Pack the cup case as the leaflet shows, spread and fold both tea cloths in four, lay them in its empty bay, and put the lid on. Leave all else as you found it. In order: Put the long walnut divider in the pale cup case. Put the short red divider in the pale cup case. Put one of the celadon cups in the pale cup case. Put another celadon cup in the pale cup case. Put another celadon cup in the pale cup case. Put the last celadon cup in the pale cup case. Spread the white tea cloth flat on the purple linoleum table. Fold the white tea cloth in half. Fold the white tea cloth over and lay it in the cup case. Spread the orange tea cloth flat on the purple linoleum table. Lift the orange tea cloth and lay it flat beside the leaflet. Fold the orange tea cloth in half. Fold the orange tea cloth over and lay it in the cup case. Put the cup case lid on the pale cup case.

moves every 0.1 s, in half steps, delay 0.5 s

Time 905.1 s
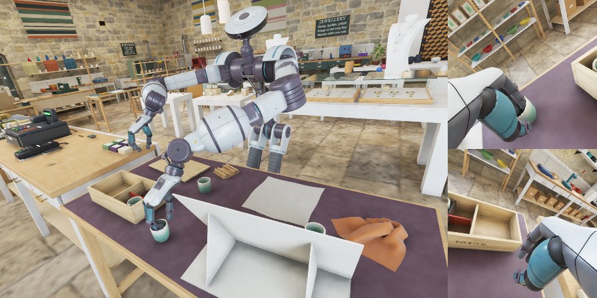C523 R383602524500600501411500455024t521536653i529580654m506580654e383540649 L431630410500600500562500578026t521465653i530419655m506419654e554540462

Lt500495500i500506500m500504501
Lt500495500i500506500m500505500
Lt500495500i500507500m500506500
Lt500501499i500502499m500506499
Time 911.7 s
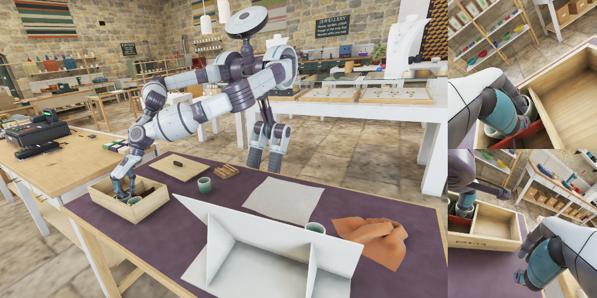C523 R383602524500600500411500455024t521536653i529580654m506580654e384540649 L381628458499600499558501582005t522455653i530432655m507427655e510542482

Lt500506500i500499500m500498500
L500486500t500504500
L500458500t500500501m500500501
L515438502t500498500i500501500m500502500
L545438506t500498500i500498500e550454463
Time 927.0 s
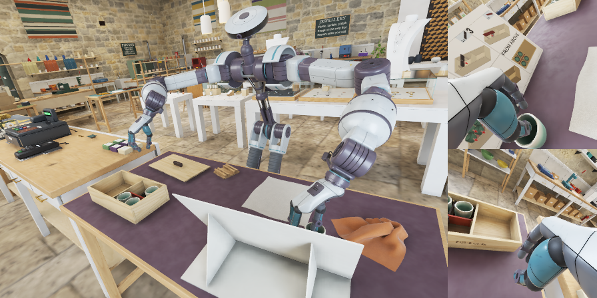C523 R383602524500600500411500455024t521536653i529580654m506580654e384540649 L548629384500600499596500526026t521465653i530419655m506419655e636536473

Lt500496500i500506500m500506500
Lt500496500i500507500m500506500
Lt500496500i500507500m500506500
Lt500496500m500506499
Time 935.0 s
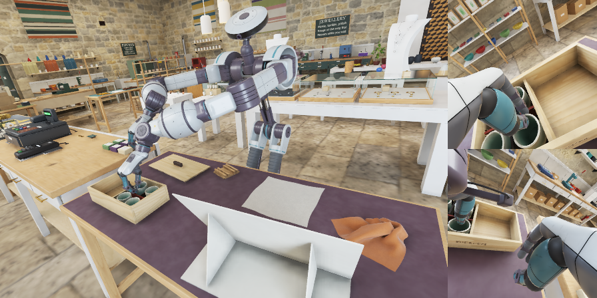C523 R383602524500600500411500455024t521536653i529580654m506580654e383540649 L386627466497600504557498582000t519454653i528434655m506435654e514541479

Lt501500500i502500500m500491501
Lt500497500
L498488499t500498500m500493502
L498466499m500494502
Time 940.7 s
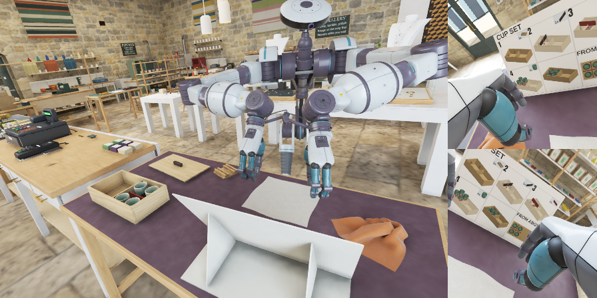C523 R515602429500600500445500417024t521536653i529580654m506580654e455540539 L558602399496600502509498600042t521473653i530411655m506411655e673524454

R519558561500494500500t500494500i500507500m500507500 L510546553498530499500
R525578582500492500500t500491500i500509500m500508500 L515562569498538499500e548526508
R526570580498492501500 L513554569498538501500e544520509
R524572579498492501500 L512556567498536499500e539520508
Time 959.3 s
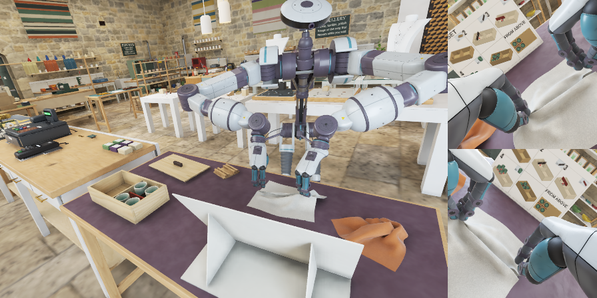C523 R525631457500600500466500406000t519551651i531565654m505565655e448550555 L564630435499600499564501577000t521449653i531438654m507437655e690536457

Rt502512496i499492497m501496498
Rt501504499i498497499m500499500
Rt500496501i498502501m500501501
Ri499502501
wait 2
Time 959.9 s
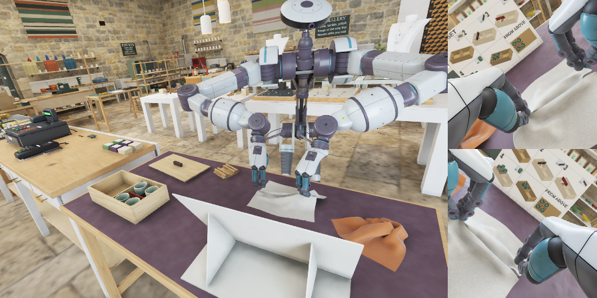C523 R525631457500600500466500406000t520555650i533562653m505563653e448550555 L564631435499600499564501577000t521449653i531438654m507437655e690536457

hold
Ri500499500
Rt501508498i499494498m501497499
Rt502517494i499488495m501494497
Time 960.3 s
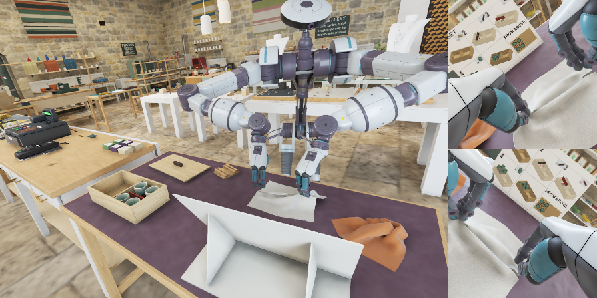C523 R525631457500600500466500406000t519551651i532565655m505564654e448550555 L564631435499600499564501577000t521449653i531438654m507437655e690536457

Rt502520492i499486494m501493496
Rt501512495i499492496m500495497
Rt500504498i498498499m500498499
Rt499496501i498503501m500501500
Rt500496501
Rt500497501
hold
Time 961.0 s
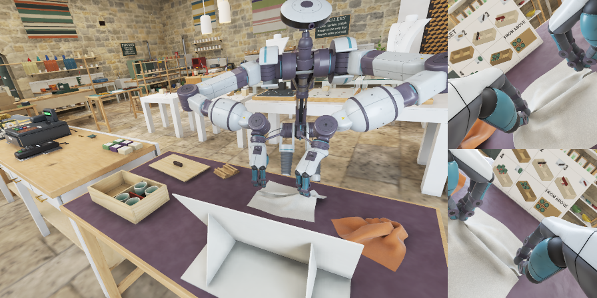C523 R525631457500600501466501406000t520554650i533562654m506563654e448550555 L564631435499600499564501577000t521449653i531438654m507437655e690536457

Ri501500500
R508504498500496500500t499496501i501503501m500503501
R514508496500494500500t499494501i501505501m500504501
R517510495498494501500t499489501i500510501m500508500
R515510494498494501500t500495501i499504500m500504500
R515510496500494500500t501495501i498505499m500506500
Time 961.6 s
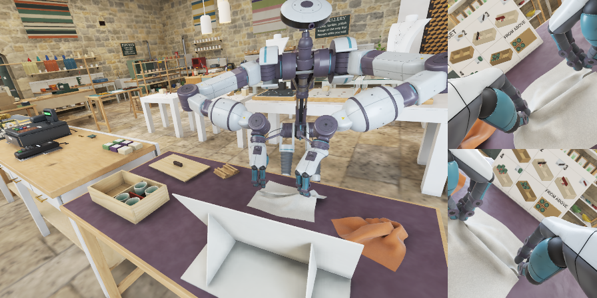C523 R525631457500600501466501406000t519552651i532565655m506564654e448550555 L564631435499600499564501577000t521449653i531438654m507437655e690536457

R514508496500494500500t501495501i498505499m500507500
R510506497t502492500i499509499m500510500
Rt501490500i499511500m500511500
Rt501491500i500509500m500509500
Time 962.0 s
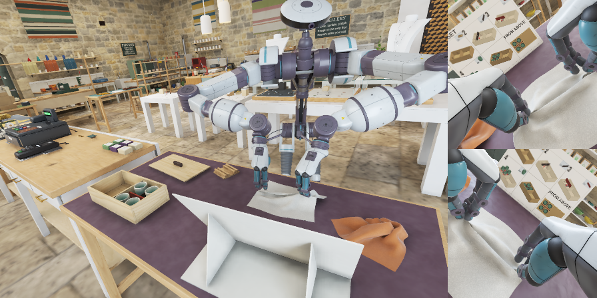C523 R527632456500600500469500405003t518546652i533570656m506568655e449551554 L564631435499600499564501577000t521449653i531438654m507437655e690536457

hold
hold
Rt501499501i499501500
hold
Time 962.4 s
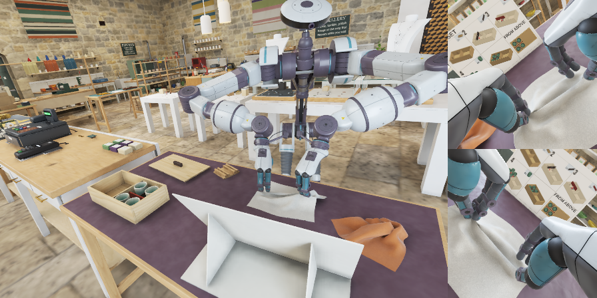C523 R530634455500600500472500404018t519538653i531577655m505577654e450552553 L564631435499600499564501577000t521449653i531438654m507437655e690536457

Rt501500500
R500502500
R500518500
R500538500e505512495
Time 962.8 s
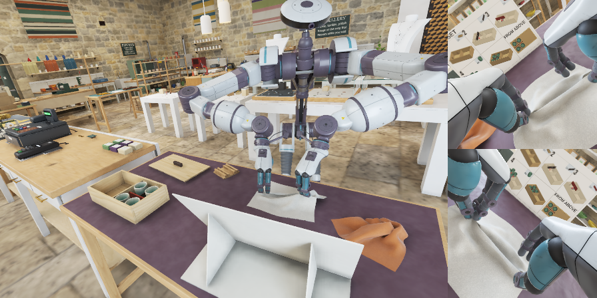C523 R530634455500600500472500404036t520529653i530586655m505586654e450552553 L564631435499600499564501577000t521449653i531438654m507437655e690536457

R500542500
R500530500
R500514500
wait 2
Ri501500500
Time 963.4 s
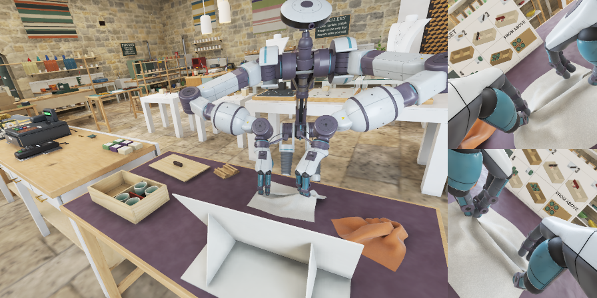C523 R530637455500600500472500404036t521530653i529586655m505586654e450554552 L564631435499600499564501577000t521449653i531438654m507437655e690536457

Rt501500501
Ri501499500
hold
hold
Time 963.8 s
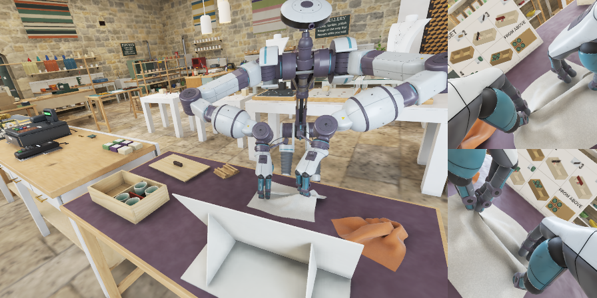C523 R530640455500600500472500404036t521530653i529587655m505586654e451555552 L564630435499600499564501577000t521449653i531438654m507437655e690536457

hold
Rt501499500i499500500
R498504501t501502500i499498500m500499500
Rt501505500i500495500m500495500
Ri500495500
Rt500505500i500495500m500495500
R499504498t500506500i500495500m500495500
Rt500506500i500495500m500495500
Rt500507499i500494500m500495500
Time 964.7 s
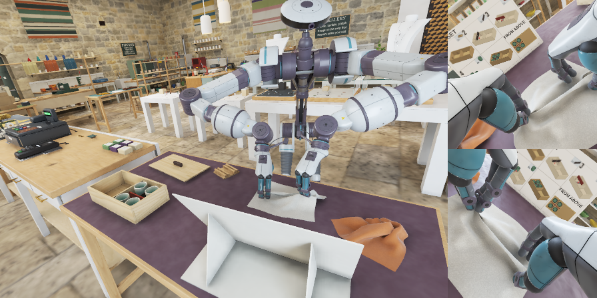C523 R530640455500600500472500404034t521531653i530585655m505585654e451555552 L564631435499600499564501577000t521449653i531438654m507437655e690536457

Rt501508499i500494500m500495500
Rt500508499i500494500m500495500
Ri500494500m500495500
Rt500504500i500494500m500495500
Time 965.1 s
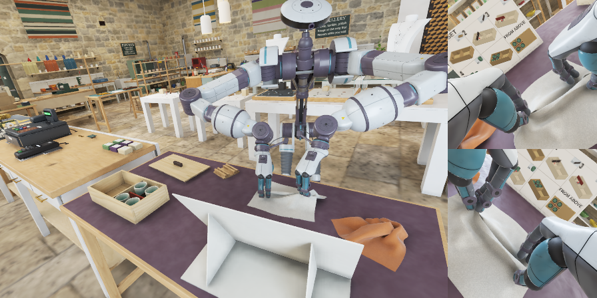C523 R530640455500600500472500404024t521534654i530579655m505579654e451555552 L564630435499600499564501577000t521449653i531438654m507437655e690536457

Rt500504500i500494500m500495500
Rt500504500i500493499m500495500
Rt500505500i500493499m500495500
Rt500505500i500494499m500495500
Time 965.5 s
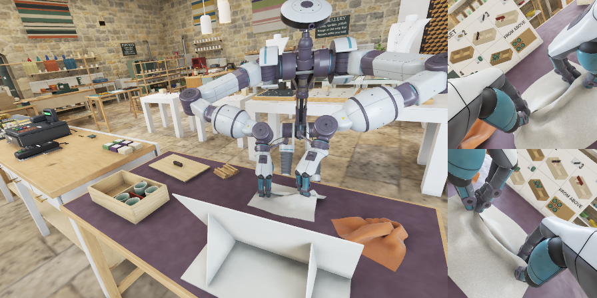C523 R530640455500600500472500404010t521542653i530572655m505572654e451555552 L564631435499600499564501577000t521449653i531438654m507437655e690536457

Rt500506500m500495500
Rt501511496i499491496m501496498
Rt502522492i499483493m501492496
Rt503531487i498477490m501490494
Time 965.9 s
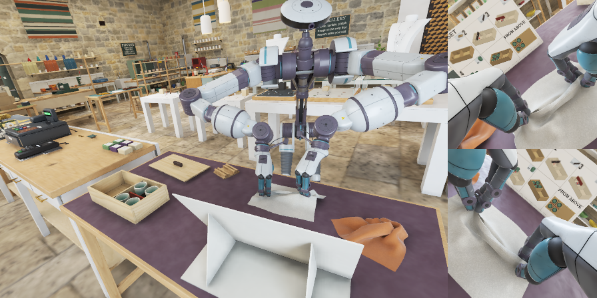C523 R530640455500600499472499404000t521546653i530565655m505566655e451555552 L564631435499600499564501577000t521449653i531438654m507437655e690536457

Rm501490495
R498502501i497479491
R498494501
R498484501
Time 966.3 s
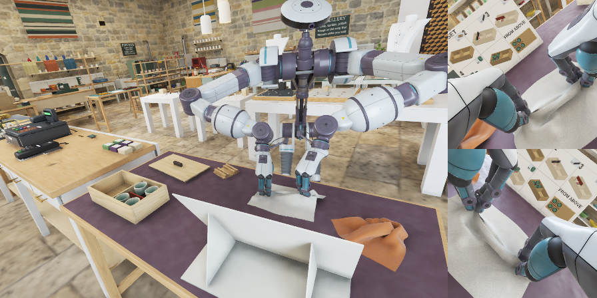C523 R530640455500600500472500404000t521547654i530565655m506563655e451555552 L564631435499600499564501577000t521449653i531438654m507437655e690536457

R498474501i498479491
R500468500
R502462499e496480499
R502462499e496478499
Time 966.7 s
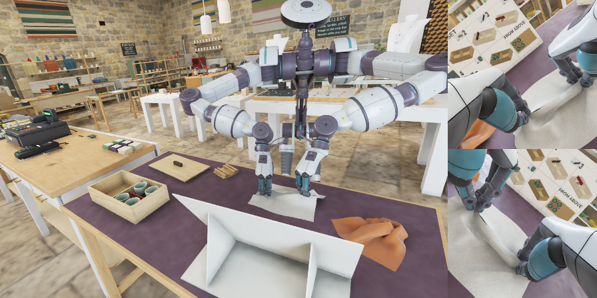C523 R530640455500600500472500404000t521548654i531563655m506561654e451555552 L564631435499600499564501577000t521449653i531438654m507437655e690536457

R500474500
hold
hold
hold
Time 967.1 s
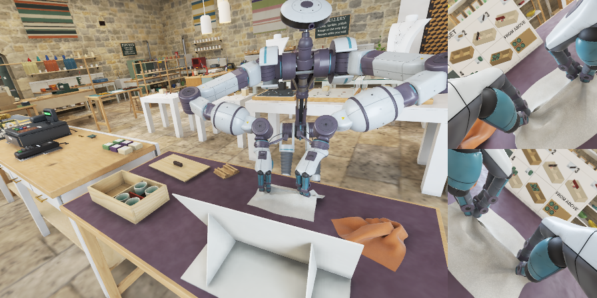C523 R530635455500600500472500404000t521548654i532563655m507561654e450553552 L564630435499600499564501577000t521449653i531438654m507437655e690536457

hold
hold
hold
hold
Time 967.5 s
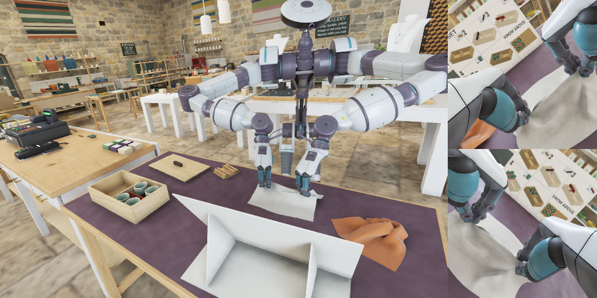C523 R530631455500600500472500404000t521548654i532563655m507561654e450551552 L564631435499600499564501577000t521449653i531438654m507437655e690536457

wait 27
R500478500 L500478500500504500500
R500454500 L498456501500508500500
R502440499 L498440501500510500500
R502444499500498500500e494472502 L501444502502510499500e506454500
R500446500e494470500 L501444502502508499500
R499446498 L499446498502508499500
R500468500502500499500 L500468500
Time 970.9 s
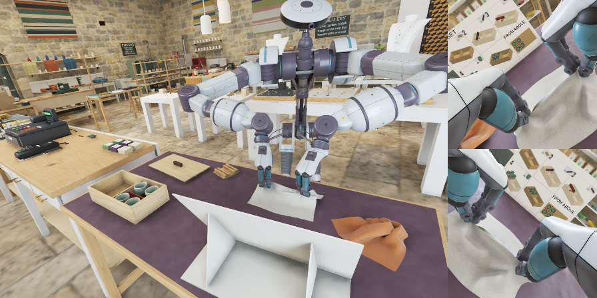C523 R530630455500600500472500404000t521548654i532563655m507561654e449550553 L564630435500600499565501576000t521449653i531438654m507437655e691536457

R500486500
L500500500
hold
hold
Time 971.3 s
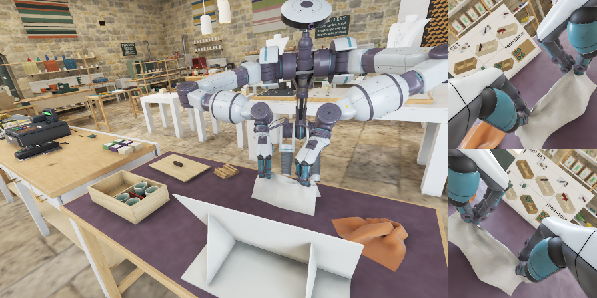C523 R530618455500600499473499404000t521548654i532563655m507561654e448545553 L563618435499600499570501572000t521449653i531438654m507437655e693527457

hold
hold
hold
hold
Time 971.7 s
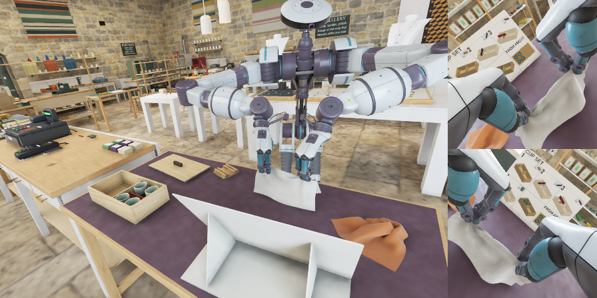C523 R530613455500600500473500404000t521548654i532563655m507561654e448543553 L564614435500600500571500570000t521449653i531438654m507437655e694524458

hold
hold
hold
hold
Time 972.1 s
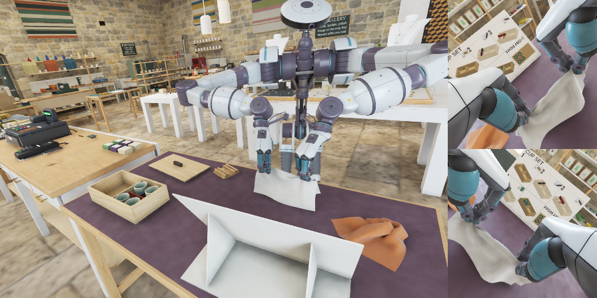C523 R530613455500600500473500404000t521548654i532563655m507561654e448543553 L563613435500600500571500570000t521449653i531438654m507437655e693524458

hold
hold
hold
hold
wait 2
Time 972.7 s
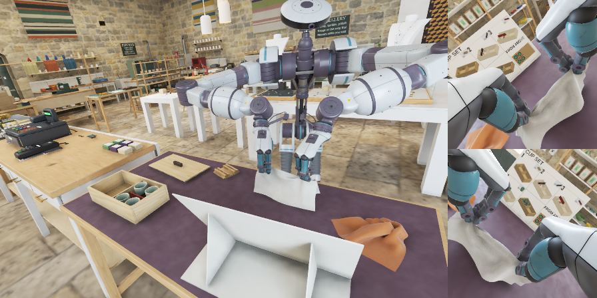C523 R530613455500600500473500404000t521548654i532563655m507561654e448543553 L563613435500600500571500570000t521449653i531438654m507437655e693524458

hold
hold
hold
hold
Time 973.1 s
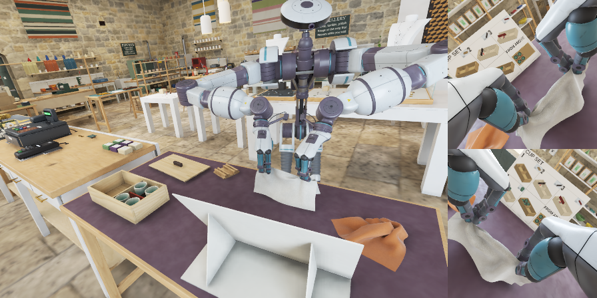C523 R530613455500600500473500404000t521548654i532563655m507561654e448543553 L563613435500600500571500570000t521448653i531438654m507437655e693524458

hold
hold
hold
hold
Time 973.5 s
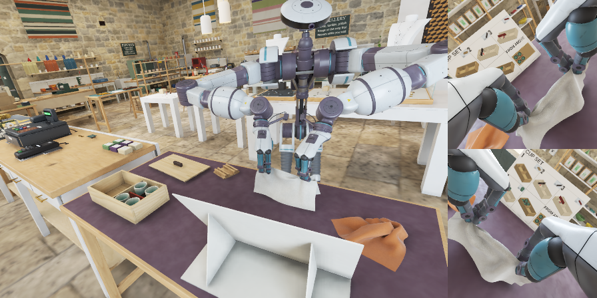C523 R530613455500600500473500404000t521548654i532563655m507561654e448543553 L563613435500600500571500570000t521448653i532438654m507437655e693524458

hold
hold
hold
hold
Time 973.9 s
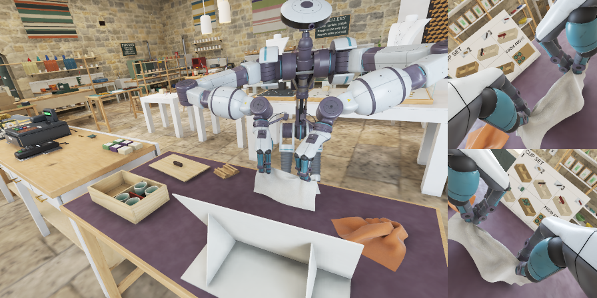C523 R530613455500600500473500404000t521548654i532563655m507561654e448543553 L563613435500600500571500570000t521448653i532438654m507437655e693524458

hold
hold
hold
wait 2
R475488521500496500500 L473488522500506500500
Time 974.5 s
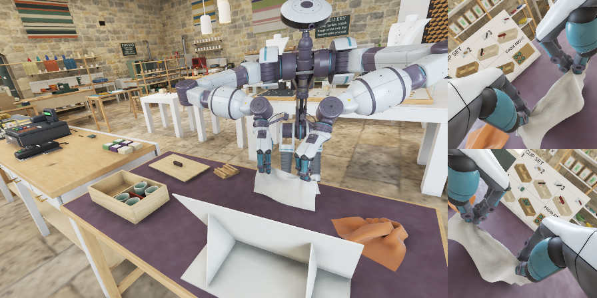C523 R530613455500600500473500404000t521548654i532563655m507561654e448543553 L563613435500600500571500570000t521448653i532438654m507437655e693524458

R450476543500490500500 L446476546500508500500e456486489
R428472555500486500500 L429472565499502498500e438486484
R422480555499484498500 L429478573499492498500e429494484
R423490552499484498500 L433490574500486500500e425504485
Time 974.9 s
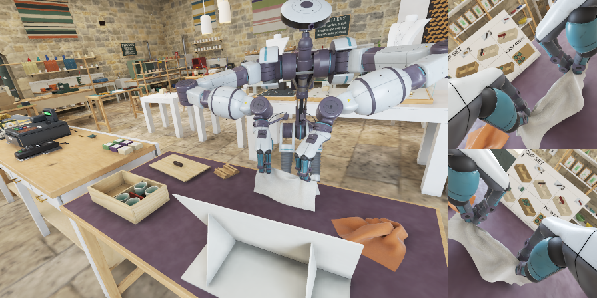C523 R530613455500600500473500404000t521548654i532563655m507561654e448543553 L563613435500600500571500570000t521448653i532438654m507437655e693524458

R426488547500484500500 L437486567498482501500e420502487
R428490547502482499500 L437490567500482500500e412504489
R428490549502482499500 L436492569500482500500e407506492
R424486548499484498500 L432488570500484500500e403502495
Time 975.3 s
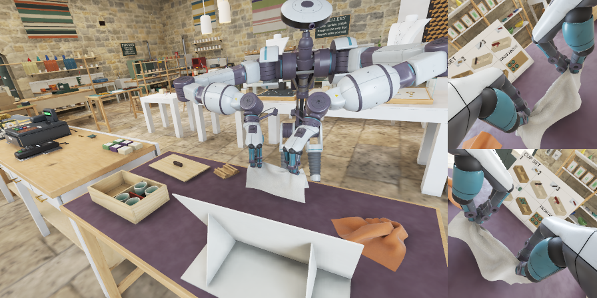C523 R520609463499600500480500402000t521548654i532563655m507561654e443539566 L553609444500600500573500569000t521448652i532438654m507437655e686522456

R424488550499484498500 L431488573499484498500e398502499
R426492549500484500500 L433490572499484498500e395504504
R429490542500482500500 L433490566499484498500e396502508
R436508530504484499500 L441508549503484497500e409512510
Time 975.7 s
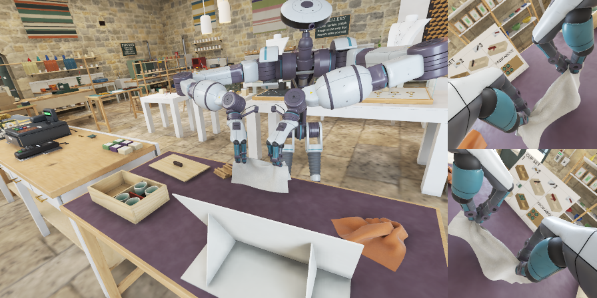C523 R505607473500600500492500400000t521548654i532563655m507561654e438535588 L541607459500600500564500577000t521448652i532438654m507437655e670523453

R444526509508488500500 L449528524505488496500e428524509
R464544475513494501500 L463544485507494496500e460530507
R480564449515498502500 L479562454511498495500e488538501
R491562430513500503500 L489562428513500494500e504534501
